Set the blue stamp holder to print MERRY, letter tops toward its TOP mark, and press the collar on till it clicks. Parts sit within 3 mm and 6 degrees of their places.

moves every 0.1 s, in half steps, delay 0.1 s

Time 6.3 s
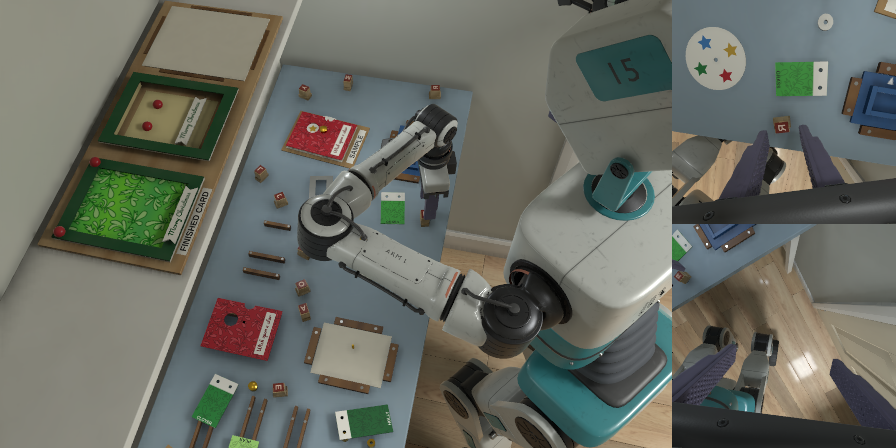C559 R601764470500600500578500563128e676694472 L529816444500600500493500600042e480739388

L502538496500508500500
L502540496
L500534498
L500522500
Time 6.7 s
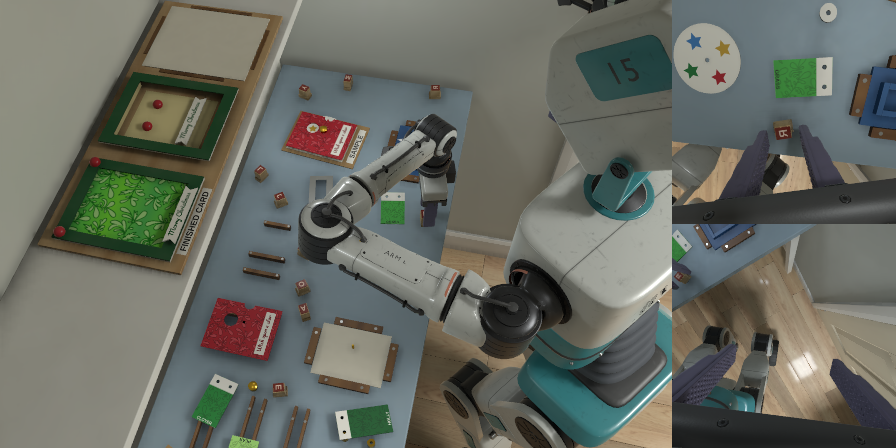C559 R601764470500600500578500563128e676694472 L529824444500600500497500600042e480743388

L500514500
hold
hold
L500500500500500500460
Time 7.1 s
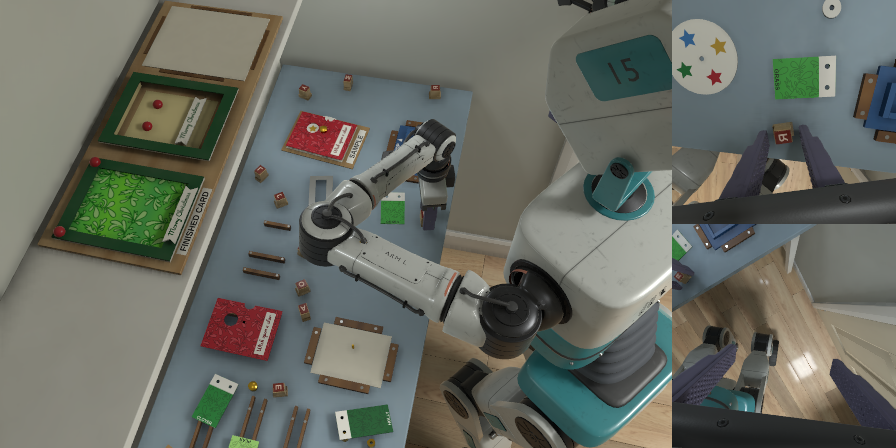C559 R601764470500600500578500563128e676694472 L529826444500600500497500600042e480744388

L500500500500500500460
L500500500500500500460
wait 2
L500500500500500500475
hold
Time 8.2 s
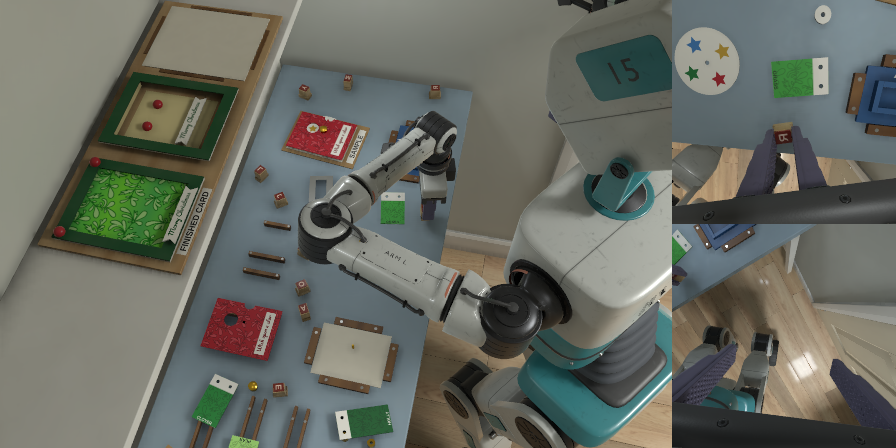C559 R601764470500600500578500563128e676694472 L529817445500600500504500600022e481740388

L495460549500556500500
L493474561500572502500e526488537
L493486565500578502500e528494539
L491494567500580500500e530500539
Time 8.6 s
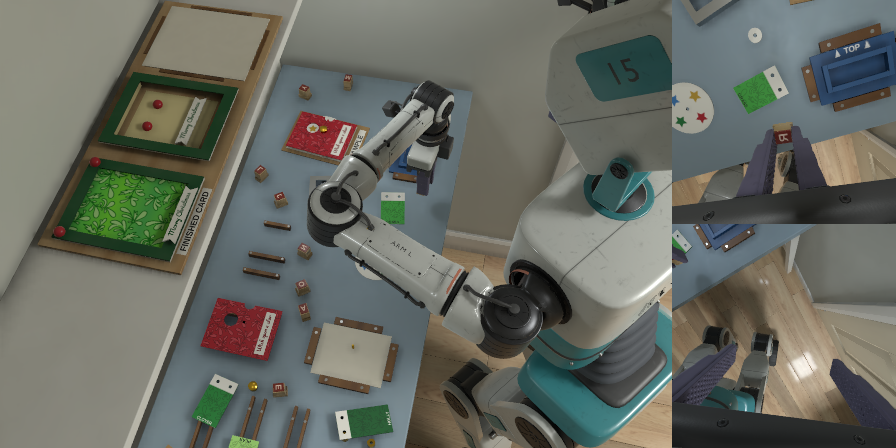C559 R601764470500600500578500563128e676694472 L528810458500600499552501586021e486738396

L491500567502580500500
L491500567502580500500
L491500567502580500500
L491500567502580500500
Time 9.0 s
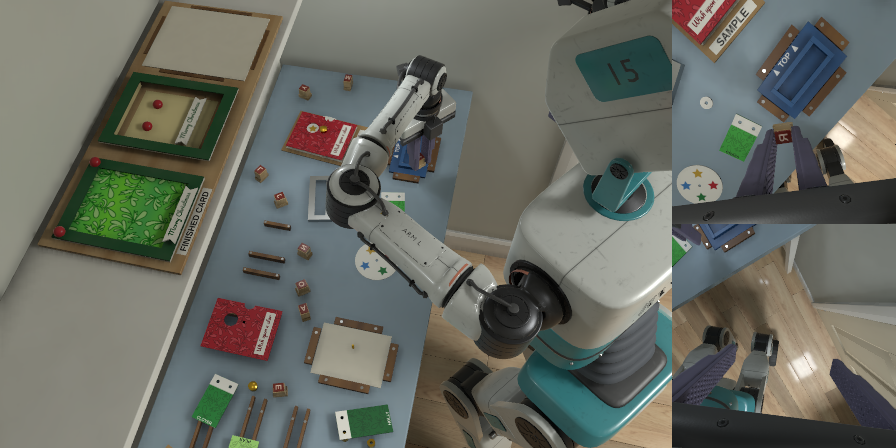C559 R601764470500600500578500563128e676695472 L526810473501600499592500540021e494740405

L491500565502580502500
L493500563502576502500e551498539
L494500551502562502500
L494500537502544502500
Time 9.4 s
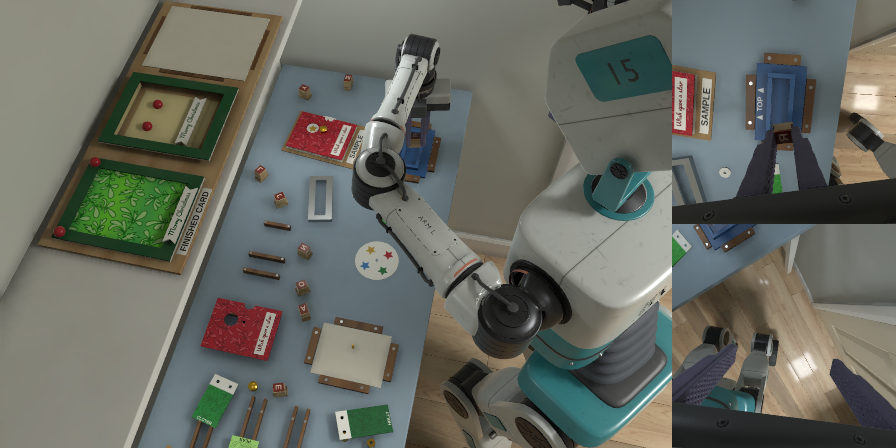C559 R601764470500600500578500563128e676695472 L525810486500600499599500486021e505741414

L496514521502524500500
L499526508
L498522500
hold
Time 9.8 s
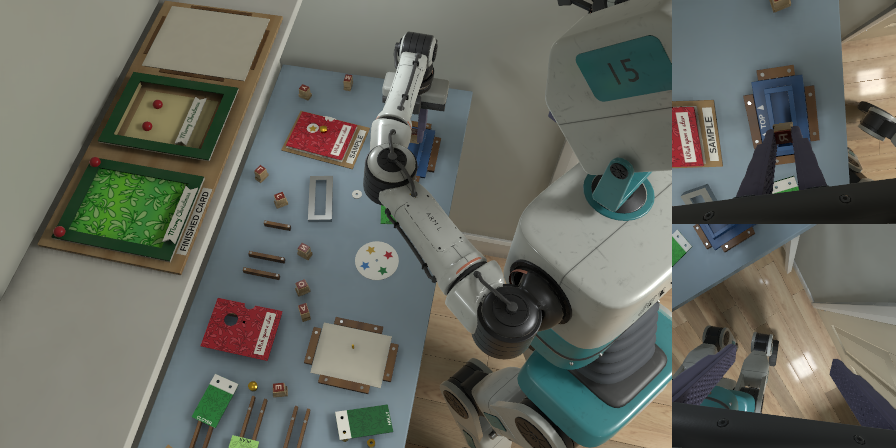C559 R601764470500600500578500563128e676695472 L524814488500600500597500476021e507744415

hold
hold
L500504504
L501508506
L502518504
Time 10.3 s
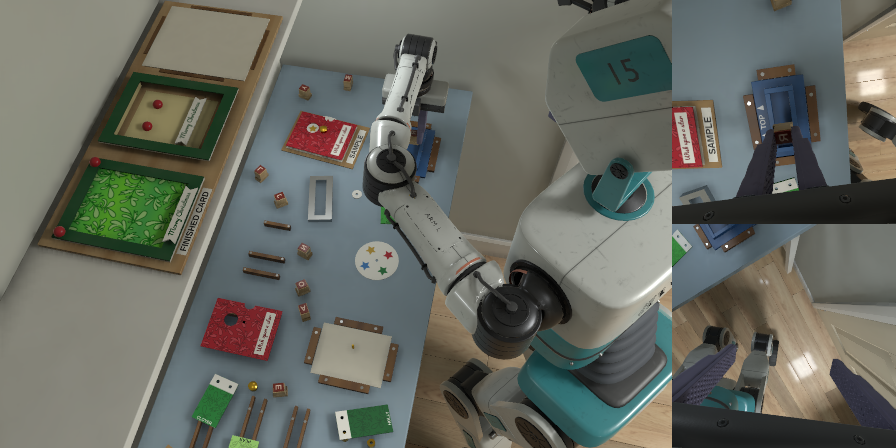C559 R601764470500600500578500563128e676695472 L524815489500600500597500476021e508744416

L500524500
L500524500
L500522502
L500518502
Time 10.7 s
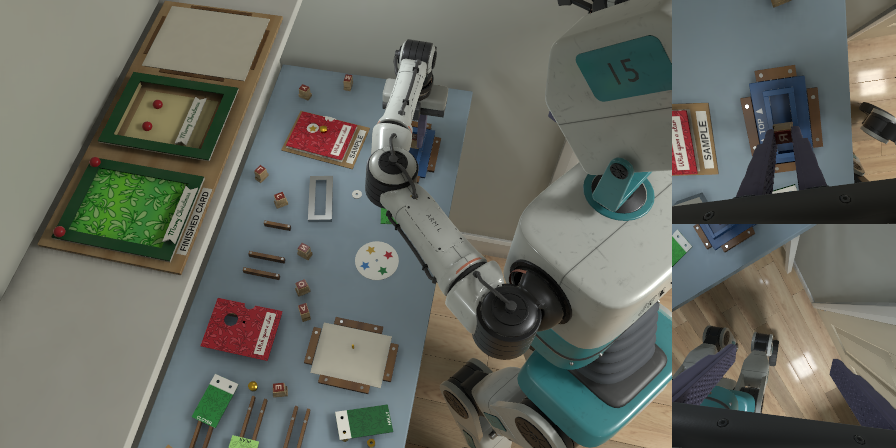C559 R601764470500600500578500563128e676695472 L524820489500600500597500476021e508747416

L500516500
L500516500
L500516500
L500510500
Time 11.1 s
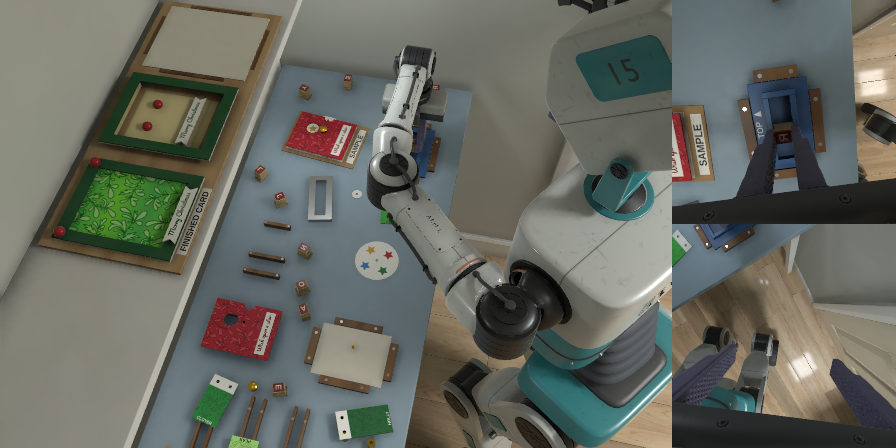C559 R601764470500600500578500563128e676695472 L524823489500600500597500476021e509749416

hold
hold
L500502500500500500513
hold
hold
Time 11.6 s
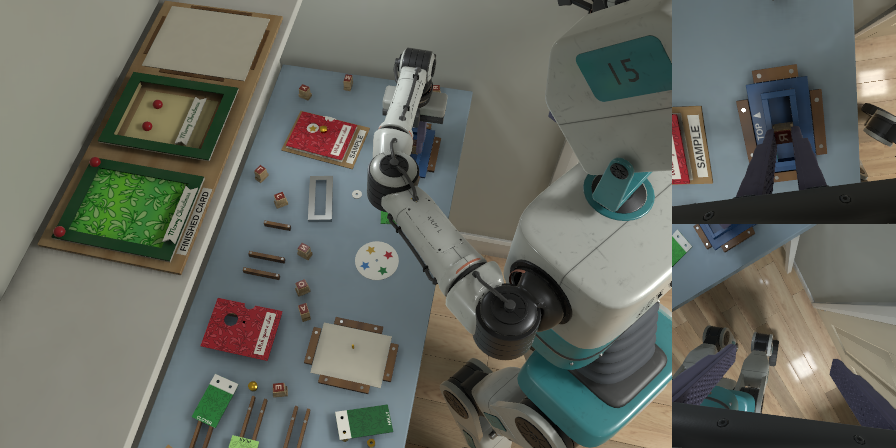C559 R601764470500600500578500563128e676695472 L524824489500600500597500476021e508749416

hold
hold
hold
L500486500500500500508
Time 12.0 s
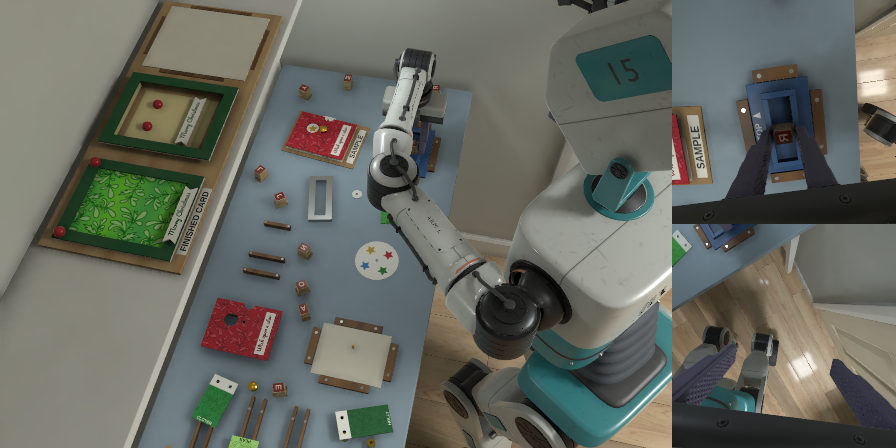C559 R601764470500600500578500563128e676695472 L524824489500600500597500476034e508749416

L500464500
L497448492
Re502500500 L490446479500498500500e474464485
L477454454500496500500
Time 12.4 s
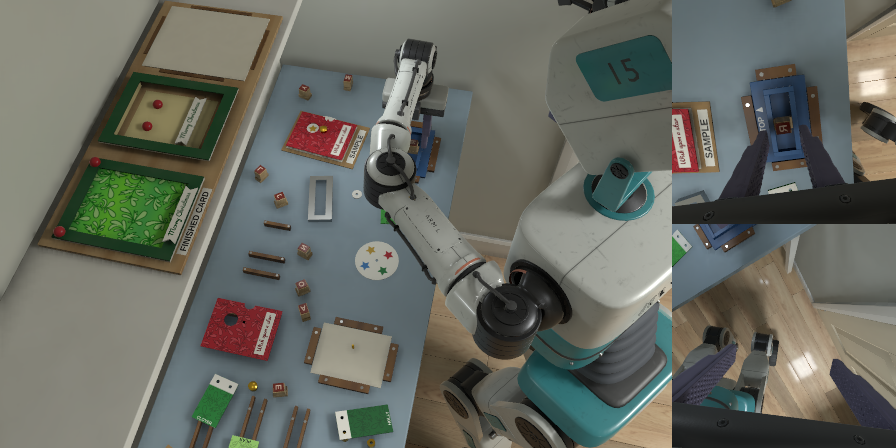C559 R601764470500600500578500563128e676695472 L523815487500600501597500477042e505744414

L459468422498494500500
L448482397498492500500
L443492384500490498500e409488401
L440498380500490498500
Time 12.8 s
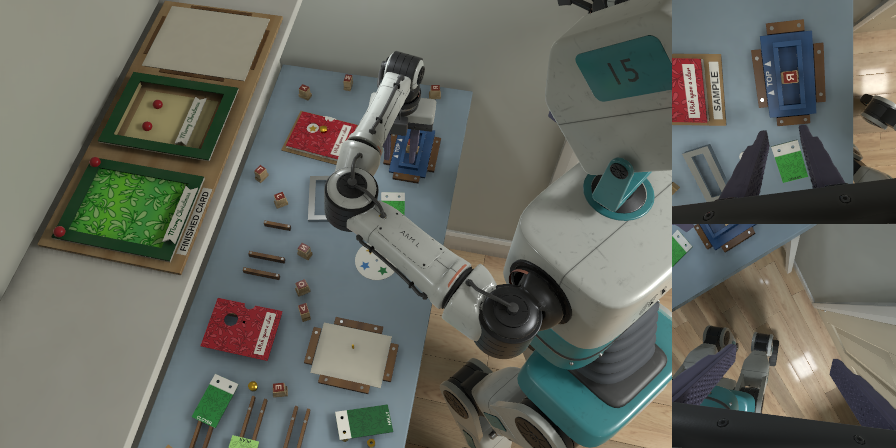C559 R601764470500600500578500563128e676695472 L513810467499600501598501482042e486740396

L440502380498490498500
L440502380496488498500
L440502380496488500500
L440502380498490500500e466500373
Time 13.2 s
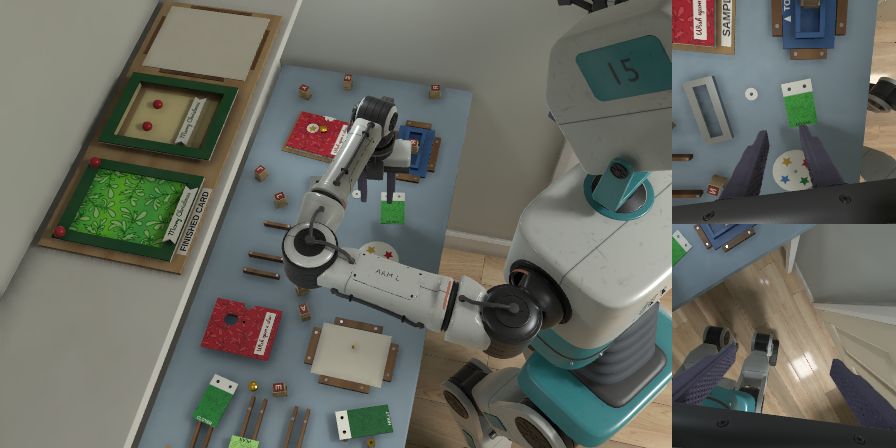C559 R601764470500600500578500563128e676695472 L499810440500600501600501491042e472740370

L440502380498490500500e477500368
L438502380498490498500e492502370
L438502380498490498500e504508369
L440500380498490500500e516510371
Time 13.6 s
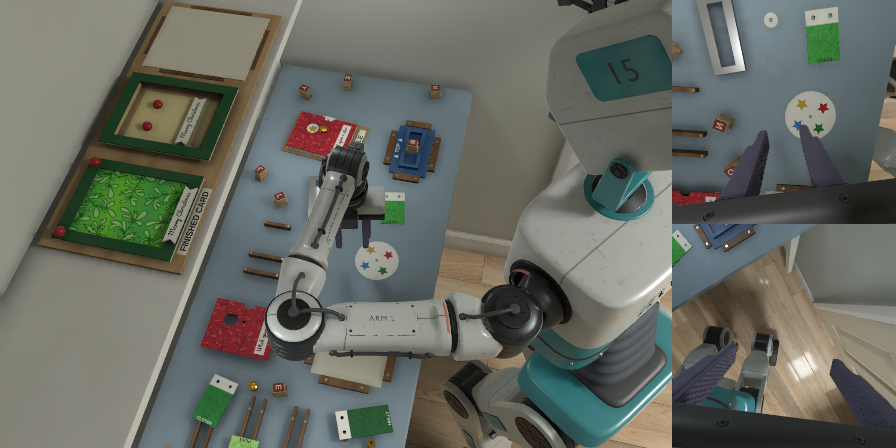C559 R601764470500600500578500563128e676694472 L486810414500600501600500498042e470741340

L440500380498490500500e529510376
L441500382498490500500e539512381
L441500382498490500500
L441500382498490500500
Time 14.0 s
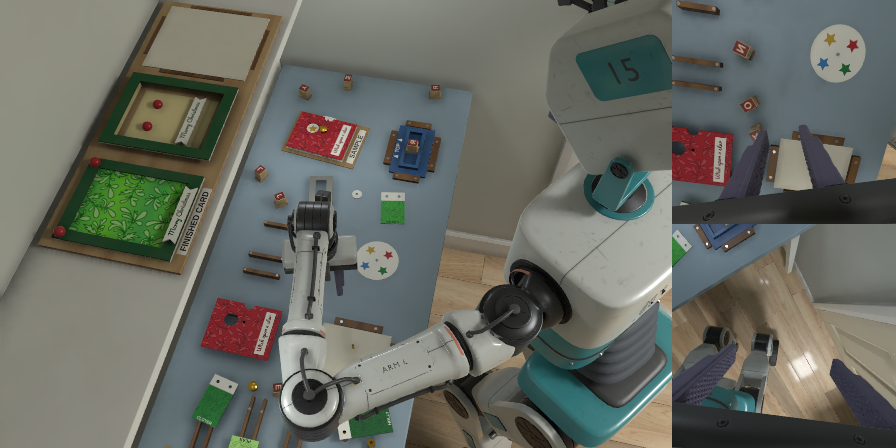C559 R601764470500600500578500563128e676694472 L473810388500600501600500506042e478744312

L441500382498490500500
L441502382498490500500
L441504386498490500500e559512437
L451510403498490502500e549514452
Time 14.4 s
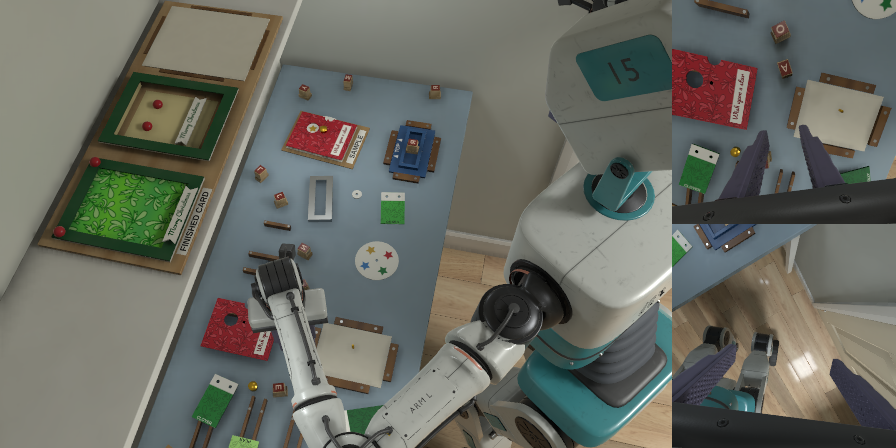C559 R601764470500600500578500563128e676695472 L459810362500600501599499514042e492746294

L466524431
L479524460498496500500
L492512485
L498502498
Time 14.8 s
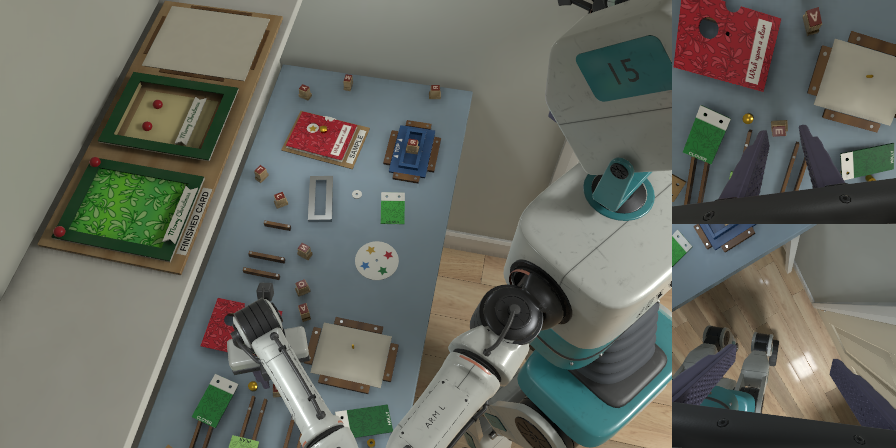C559 R601764470500600500578500563128e676695472 L454814351500600500599500517042e497747289

hold
hold
L496506502500506500500
L494514503500512500500
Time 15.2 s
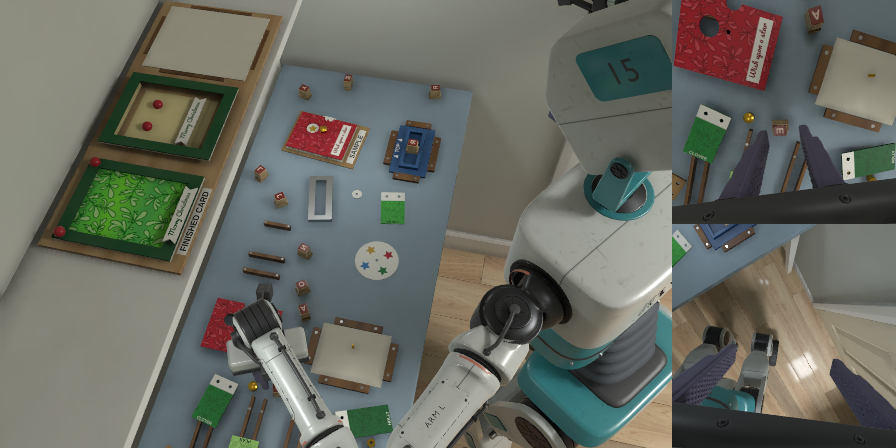C559 R601764470500600500578500563128e676695472 L454815351500600500599500515042e497747289

L494522501500512500500
L494528501500510500500
L496534500
L498534500
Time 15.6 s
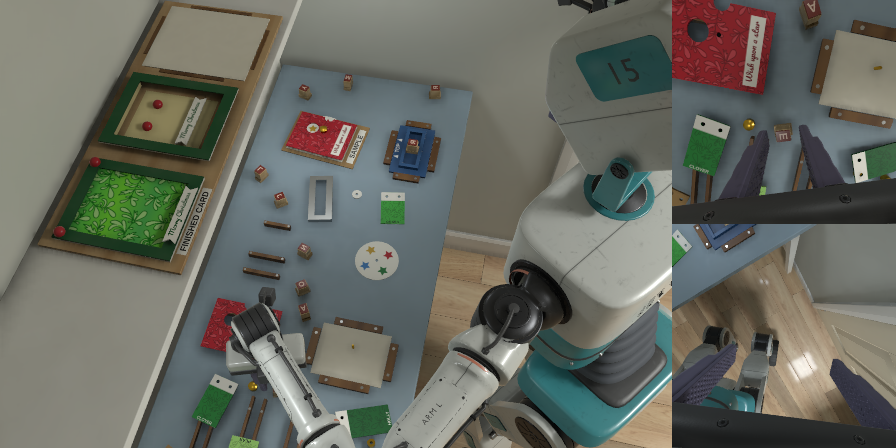C559 R601764470500600500578500563128e676695472 L453821352500600500600500508042e496747290

L500528500
L500518500
L500508500
L502502500
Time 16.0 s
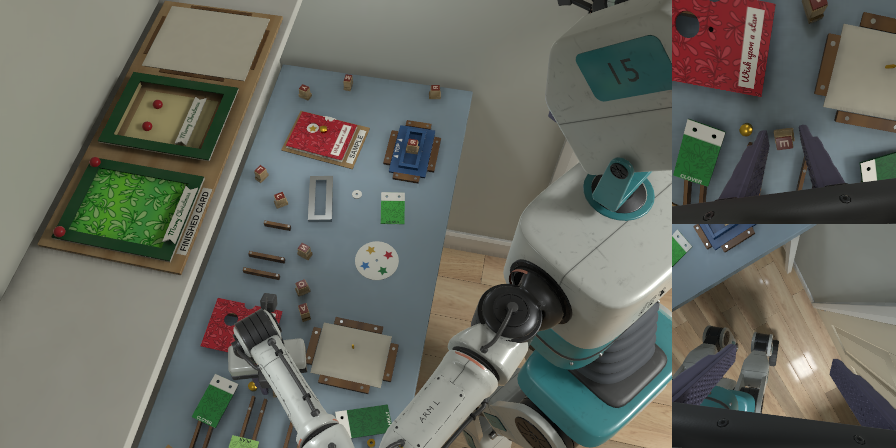C559 R601764470500600500578500563128e676695472 L453825352500600500600500508042e495747291

hold
L500500500500500500460
L500500500500500500460
L500500500500500500460
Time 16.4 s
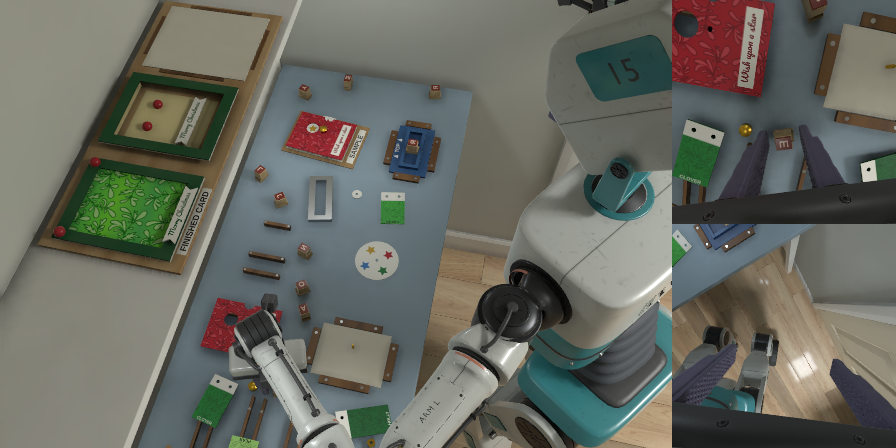C559 R601764470500600500578500563128e676695472 L453825352500600500600500508029e495747291

L500500500500500500471
hold
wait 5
L500482500
L500462500
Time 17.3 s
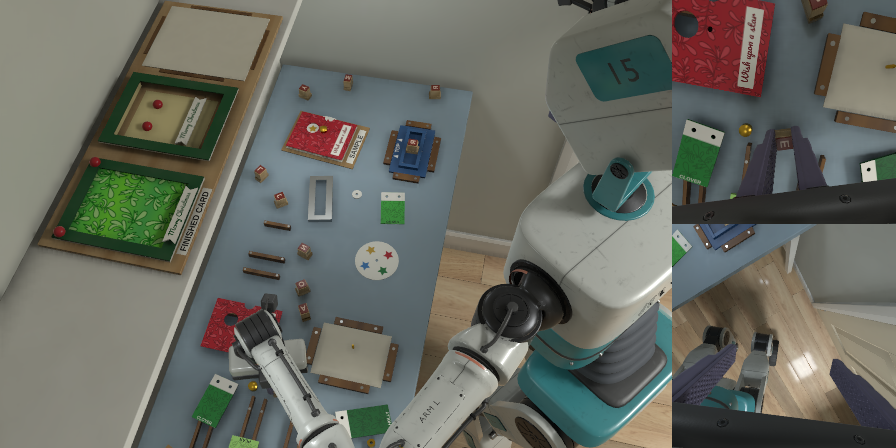C559 R601764470500600500578500563128e676695472 L453824352500600500600500508021e495747290

L500444500
L500434500
L500434500e498510504
L500438500e496510502
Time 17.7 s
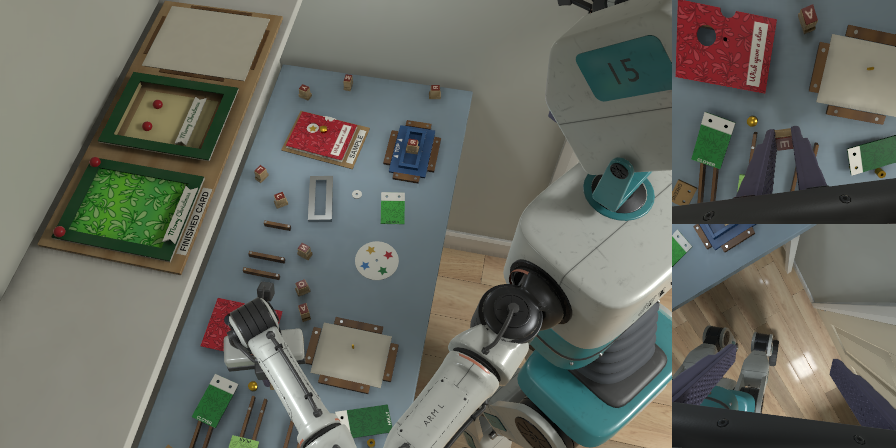C559 R601764470500600500578500563128e676694472 L453810352500600500600500508021e496747290

L500452500e494500505
L500470500
L500486500
hold
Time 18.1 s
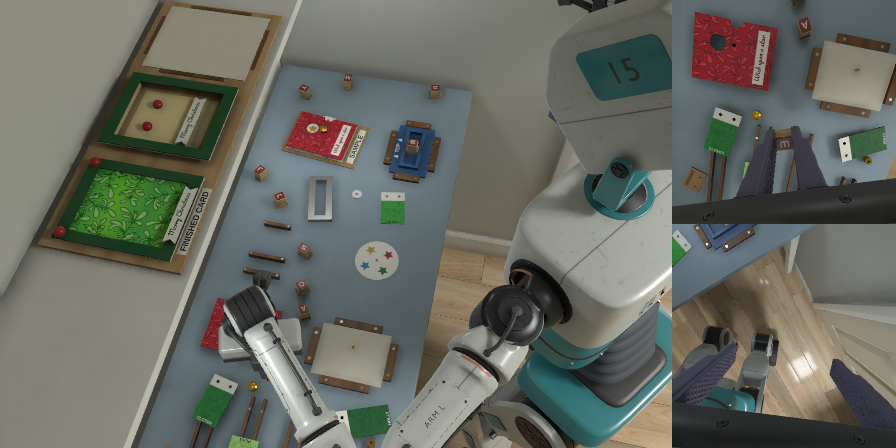C559 R601764470500600500578500563128e676694472 L453802352500600500600500508021e495747291

L500500500
hold
B500500499
B505500491
B513500477
L498500504 B523499461
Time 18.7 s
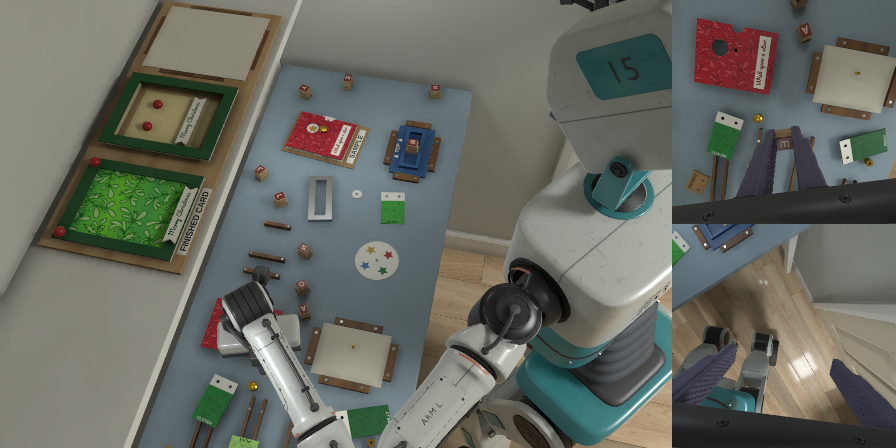C559 R602764471500600500580500560128e677694471 L451802358500600501600500505021e491747296

R500502504 L499500506498502500500 B530499448
B535498439
B538498434
B538498433
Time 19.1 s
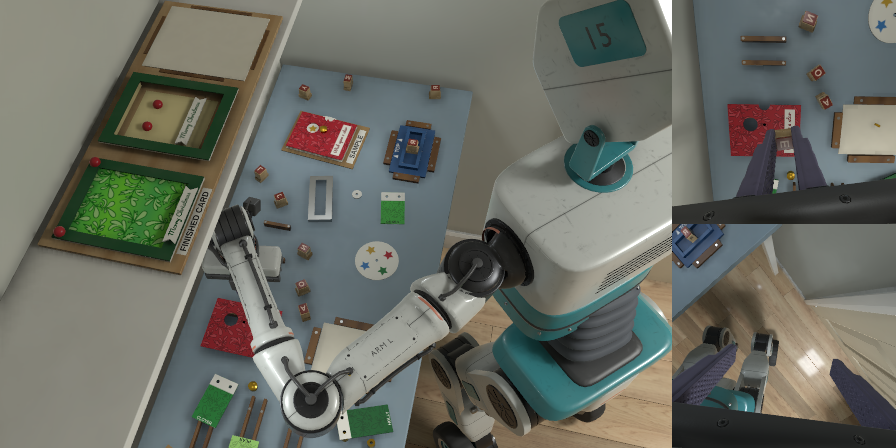C559 R611764482500600500590500545128e685695468 L442802399500600500599500486021e470747330

R500500500 B536498437
L500500500 B531498446
B524498458
B515499472
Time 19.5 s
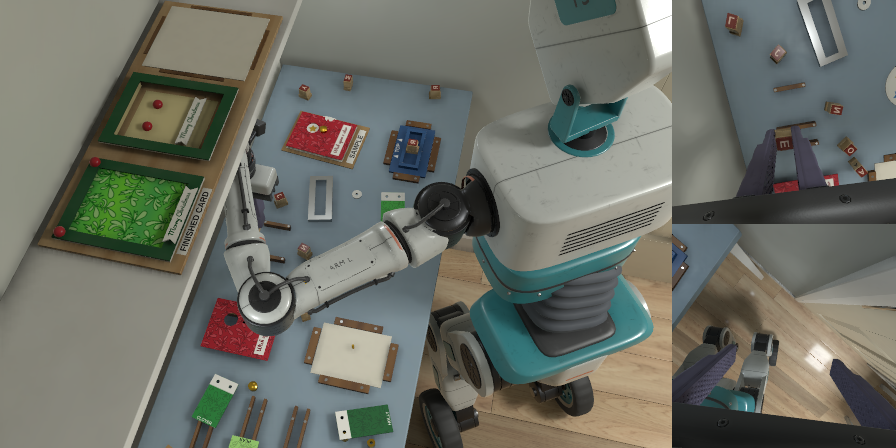C559 R621765491500600500596500529128e692695465 L440802438500600499595500470021e456747365

L500498496 B506500487
R498498498 L499500494 B501500489
B499500476
B499500463
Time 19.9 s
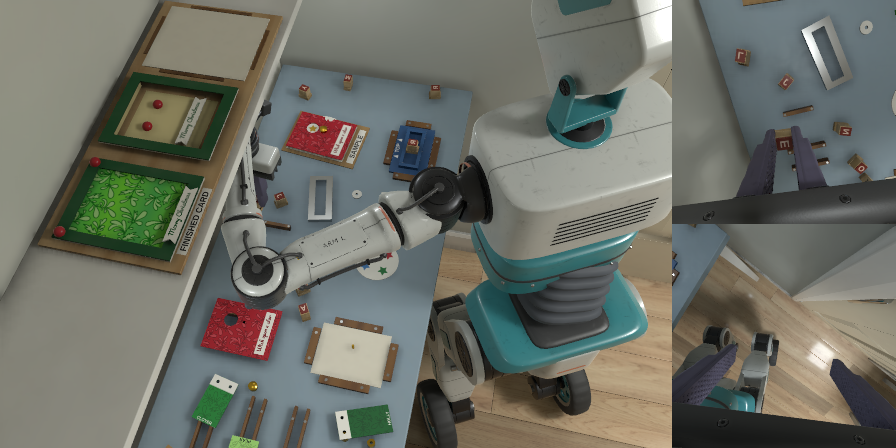C559 R625764490500600500597500523128e694694460 L441803447500600500593500464021e454747374

R502502500 L502498504 B500500461
B501500473
R500500500
L498500496
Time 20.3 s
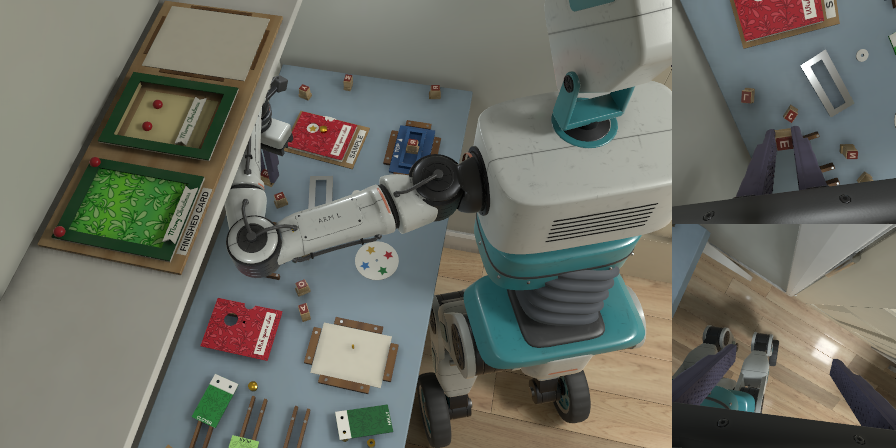C559 R632764487500600500599500515128e699694451 L446802459500600499590500457021e451747385

L498500496502498500500
R500500500 L500500500
L500500502500500500500
hold
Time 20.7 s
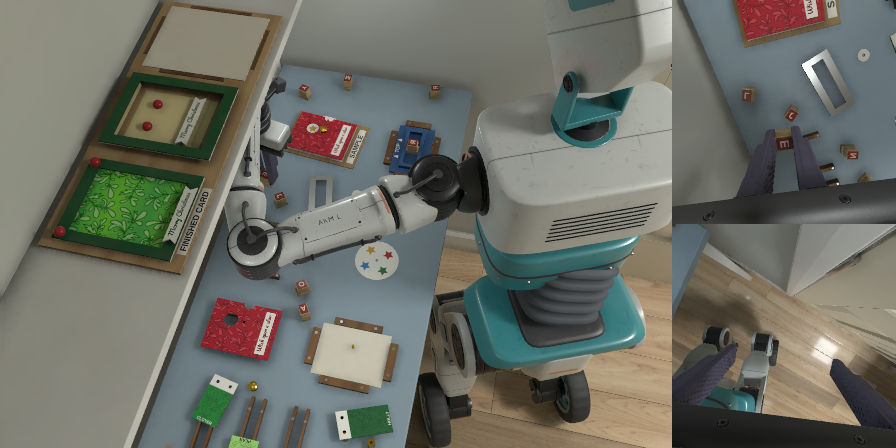C559 R632764487500600500599500516128e698694452 L445802458500600500591500458021e452747384

hold
L530502515
L564504531
L594506546
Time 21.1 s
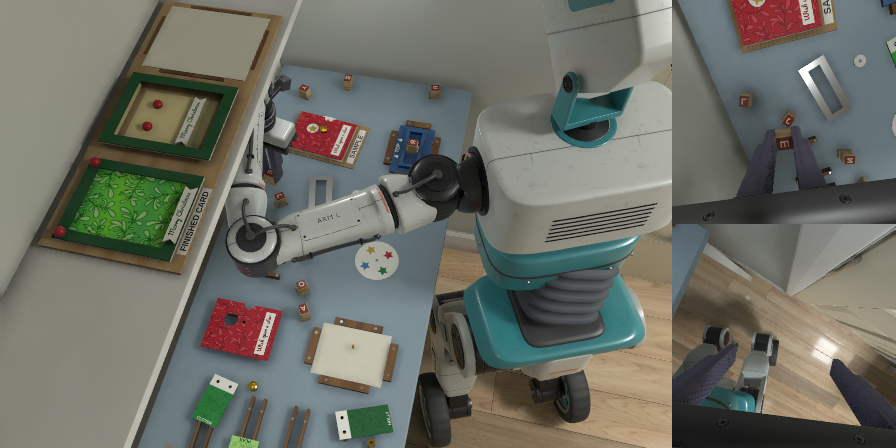C559 R632764487500600500599500516128e698694452 L452803462499600500591501458021e451747387

L611510554
L619510557500496498500
L621510557500492498500
L621510557502488498500
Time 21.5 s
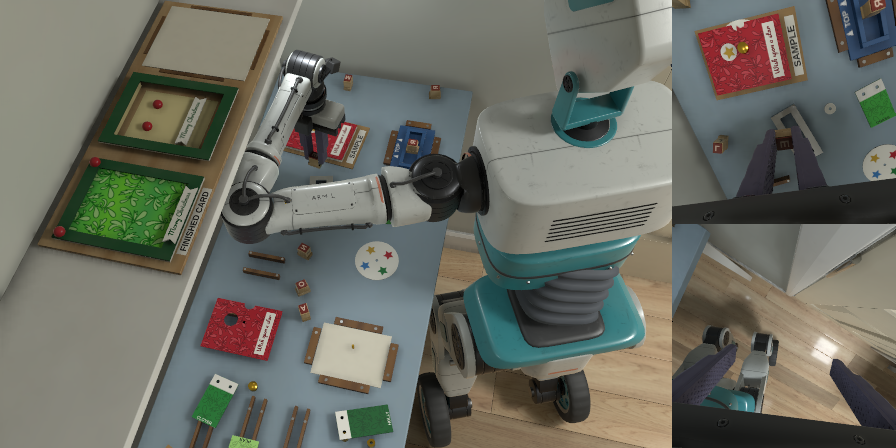C559 R632764487500600500599500515128e698694452 L478805474499600500592501460021e448744406

L621510559502488498500e507484614
L621510559500488498500e518480627
L619510559500486498500
L619512557502488498500
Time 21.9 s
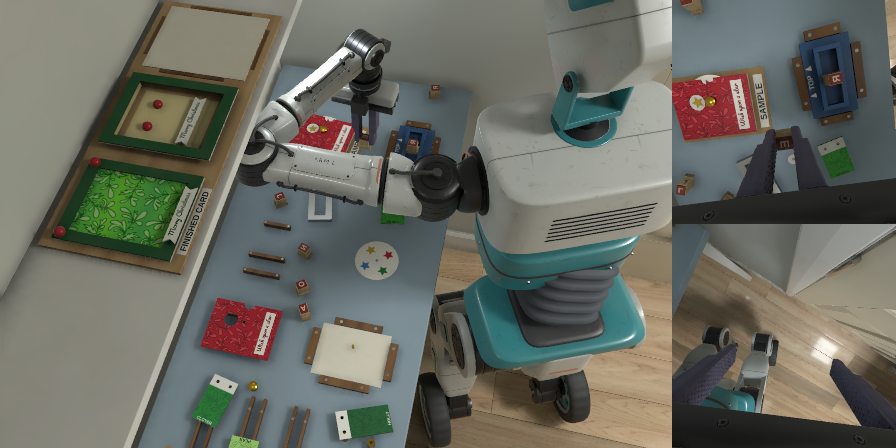C559 R632764487500600500599500516128e698694452 L505807487499600499595501469021e452741434

L613512554502490500500
L593510544502492500500
L568510533502494498500e539494560
L534518518
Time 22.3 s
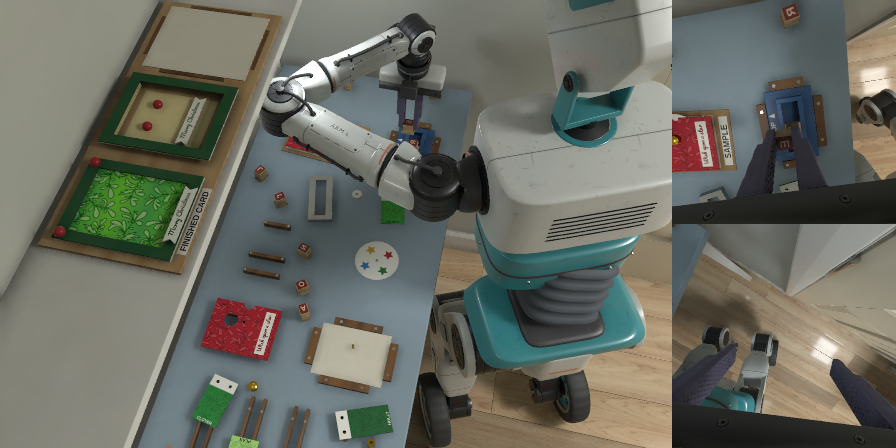C559 R632765487500600500599500516128e698694452 L525810496499600500597501475021e463740455

L509526507
L498520500
L498508500
hold
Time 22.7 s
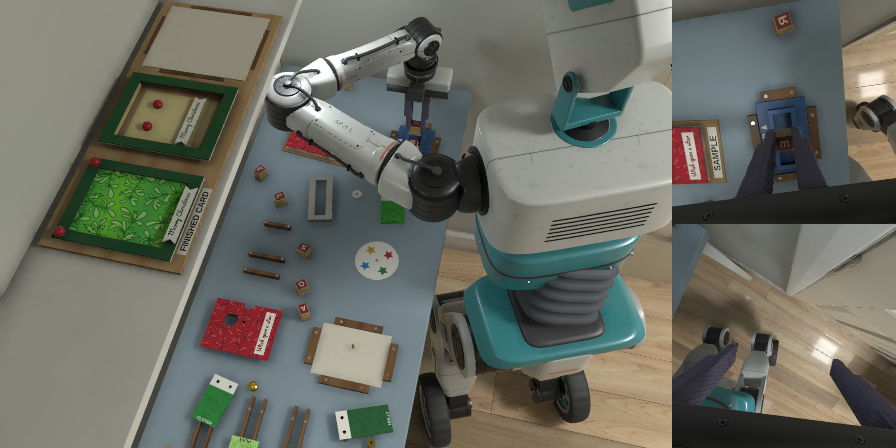C559 R632764487500600500599500516128e698694452 L526814497500600500597500476021e464741456

hold
L498502498
L496508496
L498518498
L500524498
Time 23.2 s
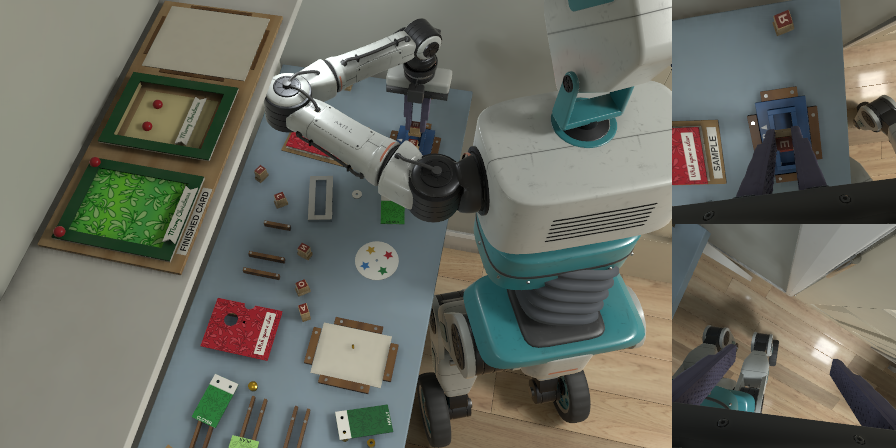C559 R632764487500600500599500516128e698694452 L526815496500600500597500476021e463742455

L500524500
L500522500
L500518500
L500514500
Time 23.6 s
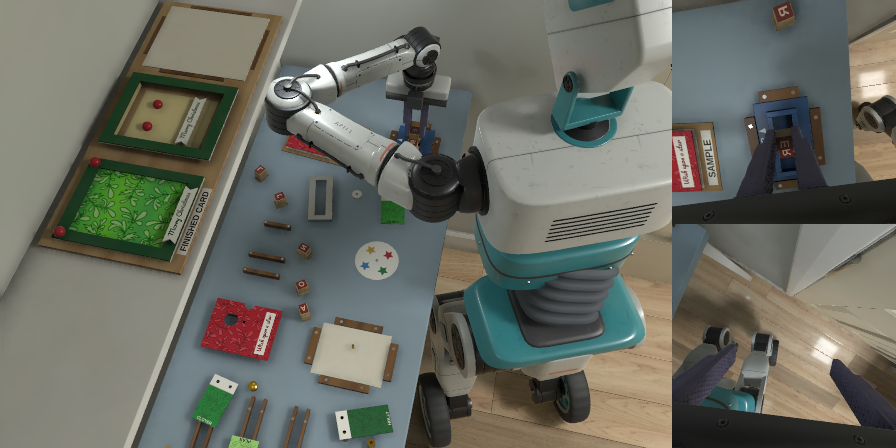C559 R632764487500600500599500516128e698694452 L526820496500600500597500476021e463745456

L500512498
L500512498
L498510498
L498506498
